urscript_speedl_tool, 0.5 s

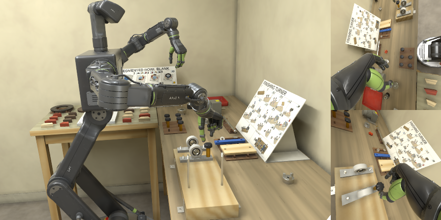R 145 439 1053, 0 100 1, 64 0 77, 27, tips 14 18 124, 15 76 125, 7 44 74, -10 40 66, -22 39 60. L 40 234 1650, -22 94 26, -63 -34 70, 40, tips 15 -19 124, 23 -75 126, 6 -74 125, -10 -41 66, -21 -39 60. Base. Camera 1407, -1 29 96, 100 5 0

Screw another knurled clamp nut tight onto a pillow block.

speedl(in_tool([0.031, 0.034, -0.012, 0.00, 0.00, -0.06]), a=5) # right
rq_move(178) # right
set_thumb([0.002, -0.002, 0.000]) # right
set_index([0.000, 0.004, 0.000]) # right
set_middle([0.000, 0.000, 0.000]) # right
set_ring([0.000, 0.000, 0.000]) # right
set_little([0.000, 0.000, 0.000]) # right
speedl(in_tool([0.000, 0.000, 0.000, 0.00, 0.00, 0.00]), a=5) # left
rq_move(148) # left
set_thumb([0.000, 0.000, 0.000]) # left
set_index([0.000, 0.000, 0.000]) # left
set_middle([0.000, 0.000, 0.000]) # left
set_ring([0.000, 0.000, 0.000]) # left
set_little([0.000, 0.000, 0.000]) # left
set_base([0.000, 0.000, 0.000])
